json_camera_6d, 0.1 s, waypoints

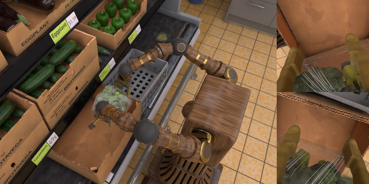R -100 -9 1465, -17 50 85, 88 47 -10, 70. L -186 157 1352, -11 39 91, -89 -44 8, 70. Camera 1493, 4 -58 -81
{"right": {"position": [-0.100, -0.009, 1.465], "rotation": [0.452, -0.729, 0.514, 0.876, 0.471, -0.102], "gripper": 0.070}, "left": {"position": [-0.186, 0.157, 1.352], "rotation": [-0.437, 0.805, -0.401, -0.892, -0.445, 0.080], "gripper": 0.070}}

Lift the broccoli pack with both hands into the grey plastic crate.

{"right": {"position": [-0.074, -0.055, 1.490], "rotation": [0.451, -0.723, 0.524, 0.874, 0.475, -0.097], "gripper": 0.070}, "left": {"position": [-0.151, 0.096, 1.388], "rotation": [-0.454, 0.802, -0.388, -0.884, -0.459, 0.085], "gripper": 0.070}}
